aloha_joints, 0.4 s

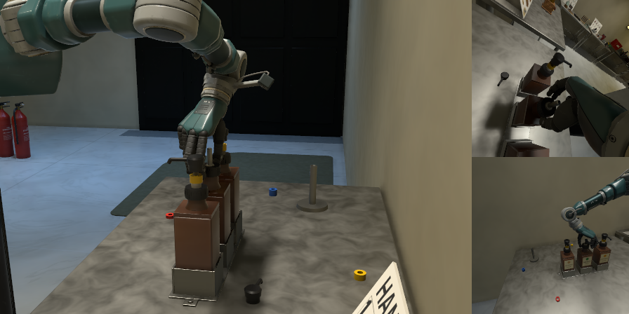R joints 104 59 -122 117 -83 104 17, 359 -290 202, 0 0 -100, -77 -64 0, 49, tips 15 15 125, 23 79 125, 6 79 126, -10 40 66, -21 39 60. Torso joints 733. Base. Camera 47 -1263 506, 34 90 -27, 93 -36 0
[1.810, 1.027, -2.137, 2.045, -1.441, 1.812, 0.290, 0.51, 0.015, 0.015, 0.125, 0.023, 0.079, 0.125, 0.006, 0.079, 0.126, -0.010, 0.040, 0.066, -0.021, 0.039, 0.060, 0.733, 0.000, 0.000, 0.000]

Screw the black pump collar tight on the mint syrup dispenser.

[1.882, 1.069, -2.253, 2.341, -1.951, 1.790, -0.291, 0.44, 0.015, 0.020, 0.124, 0.023, 0.078, 0.125, 0.006, 0.076, 0.125, -0.010, 0.040, 0.065, -0.021, 0.039, 0.060, 0.734, 0.000, 0.000, 0.000]
